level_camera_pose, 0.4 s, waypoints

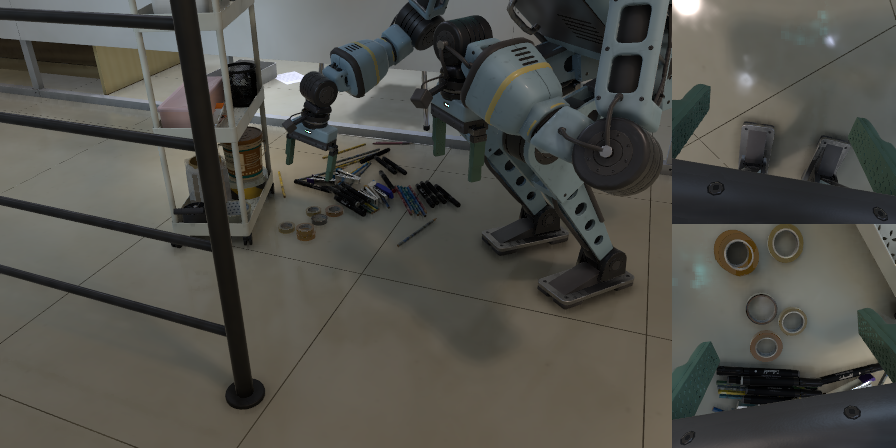R -98 650 1440, -18 98 4, -83 -17 53, 110. L 190 449 996, 0 100 0, -35 0 93, 110. Camera 812, -2 49 87, 100 4 0
R476663610482598504417483553110 L548612499500600500465500593110

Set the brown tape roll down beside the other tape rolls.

R481681611499600500402499521110
